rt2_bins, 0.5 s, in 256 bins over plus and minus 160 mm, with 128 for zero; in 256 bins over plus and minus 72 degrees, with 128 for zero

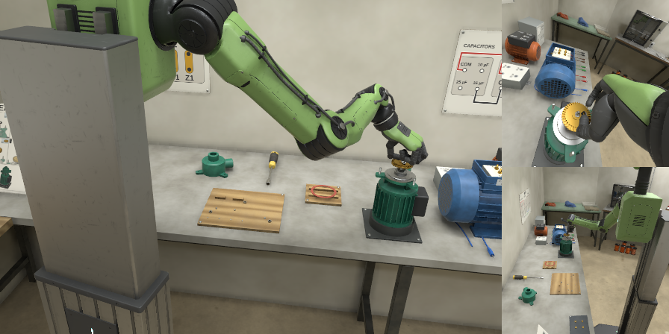R 509 -566 216, 24 -3 -97, -12 -99 1, 11, tips 17 29 106, 17 65 108, 7 44 74, -10 40 66. Base. Camera -685 -543 767, 83 31 -46, 35 -94 2

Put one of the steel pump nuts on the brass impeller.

0 127 128 123 128 126 128 226 128 128 128 128 128 128 128 128 128 128 128 128 128 128 128
